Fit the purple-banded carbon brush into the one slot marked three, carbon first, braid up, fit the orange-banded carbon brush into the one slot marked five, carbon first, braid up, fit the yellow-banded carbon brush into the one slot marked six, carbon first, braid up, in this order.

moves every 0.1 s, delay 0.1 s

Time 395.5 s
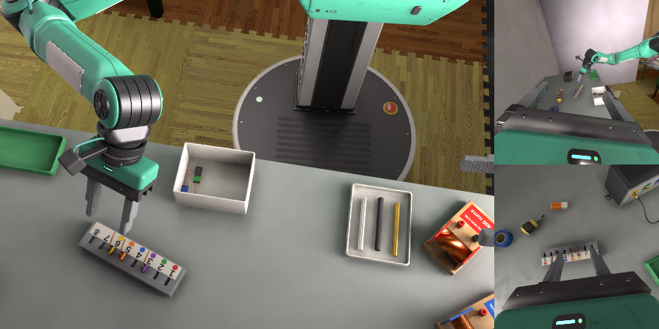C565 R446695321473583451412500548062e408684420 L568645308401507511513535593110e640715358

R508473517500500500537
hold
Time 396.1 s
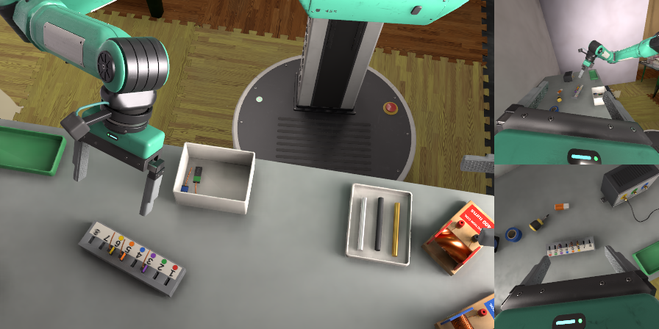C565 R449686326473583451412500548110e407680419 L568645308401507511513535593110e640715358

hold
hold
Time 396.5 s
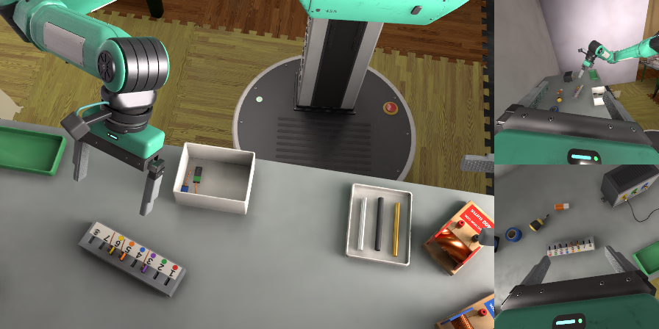C565 R449686326473583451412500548110e407680419 L568645308401507511513535593110e640715358

hold
hold
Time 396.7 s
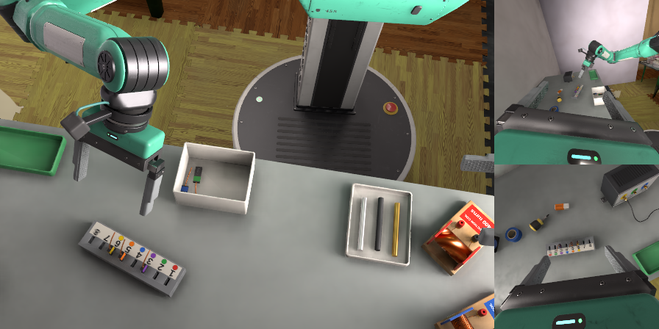C565 R449686326473583451412500548110e407680419 L568645308401507511513535593110e640715358

done
